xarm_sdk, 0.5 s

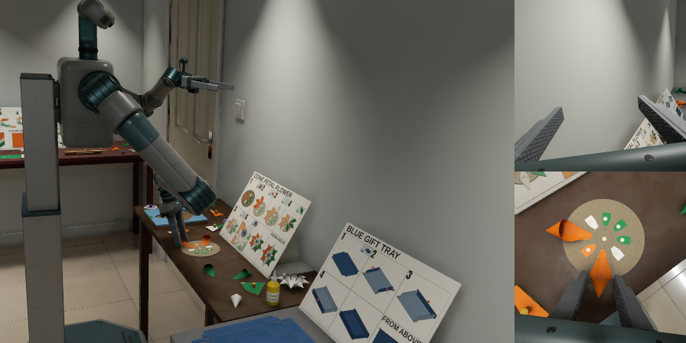R 367 -139 21, 23 -19 -96, -64 -77 0, 45. L 585 59 593, 66 -75 -7, -75 -66 3, 128. Camera -122 -1799 758, 42 87 -25, 91 -41 7
right.set_servo_cartesian([366.8, -138.6, 21.0, 179.9, -17.1, -39.8])
right.set_gripper_position(297)
left.set_servo_cartesian([585.3, 59.1, 593.1, 159.2, -85.6, -27.8])
left.set_gripper_position(850)

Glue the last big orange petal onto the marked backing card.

right.set_servo_cartesian([366.7, -140.3, 33.5, 179.9, -17.0, -39.8])
right.set_gripper_position(270)
left.set_servo_cartesian([585.3, 67.3, 576.9, 150.5, -84.5, -18.9])
left.set_gripper_position(622)
